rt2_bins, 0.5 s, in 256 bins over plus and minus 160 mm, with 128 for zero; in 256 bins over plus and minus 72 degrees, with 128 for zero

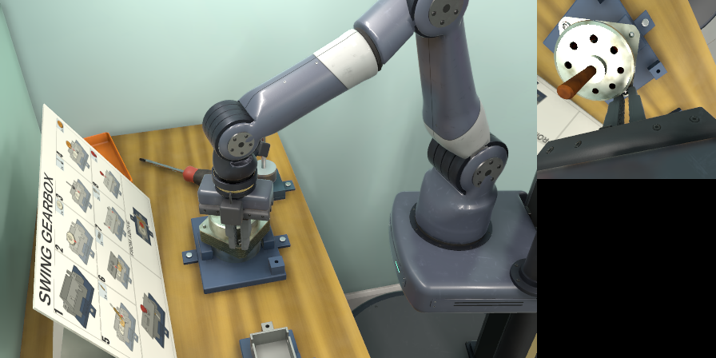R 478 183 84, 0 -1 -100, -99 16 0, 10. Base. Camera 417 885 791, 1 -77 -63, -100 0 -1

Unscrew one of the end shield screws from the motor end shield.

0 125 128 128 128 129 210 198 128 128 128
